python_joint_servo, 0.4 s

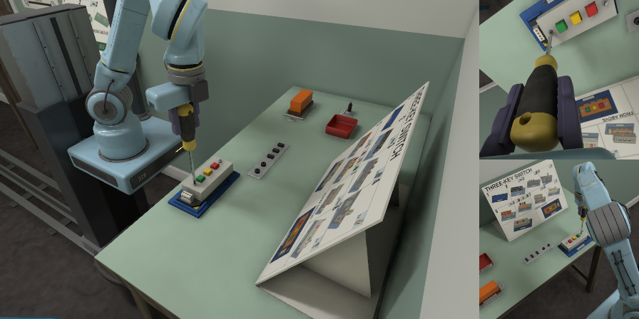R joints -38 25 -70 100 -1 87 -48, 485 -104 206, -1 0 -100, 28 96 -1, 32. Torso joints 437. Camera 856 -500 513, -44 67 -61, 84 54 -2
arm.servo_j([-0.657, 0.438, -1.229, 1.743, -0.018, 1.515, -0.831])
arm.gripper.move(0.032)
torso.move(0.437)

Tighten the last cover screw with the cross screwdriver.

arm.servo_j([-0.661, 0.416, -1.214, 1.758, -0.029, 1.491, -0.923])
arm.gripper.move(0.000)
